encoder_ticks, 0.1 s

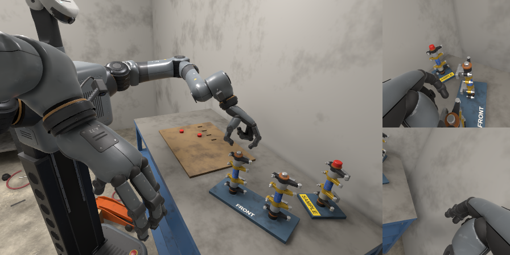R joints 58 88 -31 105 -98 79 -146, 548 -258 331, 0 0 -100, 100 0 0, 96, tips 17 -13 122, 29 106 123, 6 107 125, -18 107 121. L joints 70 76 -66 115 63 -64 90, 636 191 223, 3 -33 -94, -93 -36 9, 30, tips 17 -15 113, 27 -80 116, 6 -44 75, -13 -40 67. Torso joints 687. Base. Camera 743 -440 586, -38 81 -44, 90 44 3
2706,3044,1690,3246,933,2952,382,96,17,-13,122,29,106,123,6,107,125,-18,107,121,2839,2913,1292,3352,2770,1322,3071,30,17,-15,113,27,-80,116,6,-44,75,-13,-40,67,687,0,0,2048

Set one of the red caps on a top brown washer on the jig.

2706,3045,1690,3246,933,2952,382,96,17,-13,122,29,106,124,6,107,125,-18,107,121,2839,2913,1292,3352,2770,1322,3072,65,17,11,123,29,-105,124,6,-44,75,-13,-41,67,687,0,0,2048
